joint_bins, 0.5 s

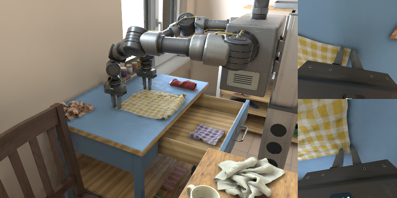R joints 93 -5 -128 52 -61 27 63, 626 -75 773, -3 0 -100, 100 0 -3, 23. L joints 94 11 -128 58 -61 24 52, 642 214 773, -3 0 -100, 100 1 -3, 23. Torso joints 656. Base. Camera -115 1179 1385, 46 -78 -43, -87 -50 -1

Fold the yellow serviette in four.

129 130 130 132 128 126 129 27 128 130 129 132 128 125 130 28 128 128 128 128
